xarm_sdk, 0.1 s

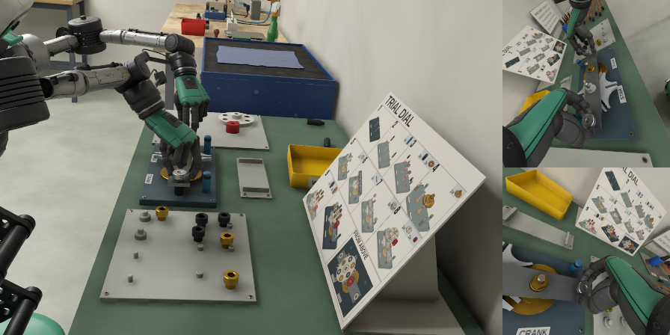R 546 -83 59, 0 2 -100, 93 -36 -1, 22, tips 16 28 124, 24 65 125, 6 66 125, -10 42 56, -22 41 51. L 549 173 59, -1 0 -100, -37 93 1, 22, tips 14 -28 124, 24 -65 125, 6 -66 125, -10 -43 56, -22 -42 51. Base. Camera 576 -1062 505, 11 91 -40, 99 -8 9
right.set_servo_cartesian([546.0, -83.1, 58.6, -179.7, -1.3, 69.1])
right.set_gripper_position(196)
right.move_thumb(16.2, 28.5, 124.2)
right.move_index(24.1, 64.9, 125.4)
right.move_middle(6.1, 66.2, 125.1)
right.move_ring(-9.8, 42.0, 56.1)
right.move_little(-21.8, 41.5, 51.0)
left.set_servo_cartesian([549.1, 172.5, 59.3, 179.7, -0.3, -158.1])
left.set_gripper_position(197)
left.move_thumb(14.2, -28.1, 124.0)
left.move_index(24.1, -65.0, 124.9)
left.move_middle(6.4, -65.8, 125.4)
left.move_ring(-10.0, -43.3, 55.7)
left.move_little(-21.8, -41.9, 51.1)
base.move(0.0, 0.0, 0.0)

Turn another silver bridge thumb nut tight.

right.set_servo_cartesian([545.0, -84.6, 58.1, -179.6, -0.8, 41.6])
right.set_gripper_position(64)
right.move_thumb(17.1, 44.9, 119.4)
right.move_index(22.6, 56.5, 123.1)
right.move_middle(5.5, 57.5, 122.1)
right.move_ring(-9.9, 42.1, 55.8)
right.move_little(-21.4, 41.5, 51.1)
left.set_servo_cartesian([548.1, 172.5, 59.8, 180.1, -0.1, -186.1])
left.set_gripper_position(66)
left.move_thumb(16.2, -45.0, 119.3)
left.move_index(22.9, -57.9, 122.9)
left.move_middle(6.3, -56.9, 122.2)
left.move_ring(-10.1, -43.6, 55.4)
left.move_little(-21.5, -41.9, 51.2)
base.move(-0.1, 0.1, 0.0)
